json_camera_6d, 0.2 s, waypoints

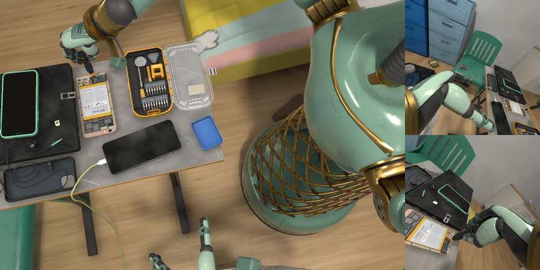R -241 -157 819, -6 29 96, -99 -12 -3, 5, tips 12 30 104, 20 49 105, 6 47 105. L -35 165 620, -38 -64 67, 78 -61 -14, 81, tips 13 10 103, 18 -89 104, 3 -89 105. Camera 853, 0 -30 -95
{"right": {"position": [-0.241, -0.157, 0.819], "rotation": [-0.103, 0.951, -0.291, -0.993, -0.116, -0.029], "gripper": 0.005, "thumb": [0.012, 0.030, 0.104], "index": [0.020, 0.049, 0.105], "middle": [0.006, 0.047, 0.105]}, "left": {"position": [-0.035, 0.165, 0.620], "rotation": [-0.499, -0.469, -0.728, 0.780, -0.610, -0.141], "gripper": 0.081, "thumb": [0.013, 0.010, 0.103], "index": [0.018, -0.089, 0.104], "middle": [0.003, -0.089, 0.105]}}

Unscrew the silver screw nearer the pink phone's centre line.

{"right": {"position": [-0.242, -0.158, 0.818], "rotation": [-0.538, 0.801, -0.264, -0.841, -0.530, 0.108], "gripper": 0.000, "thumb": [0.013, 0.040, 0.101], "index": [0.019, 0.044, 0.103], "middle": [0.005, 0.043, 0.103]}, "left": {"position": [-0.036, 0.165, 0.620], "rotation": [-0.499, -0.469, -0.729, 0.780, -0.610, -0.142], "gripper": 0.081, "thumb": [0.013, 0.010, 0.103], "index": [0.018, -0.089, 0.104], "middle": [0.003, -0.089, 0.105]}}
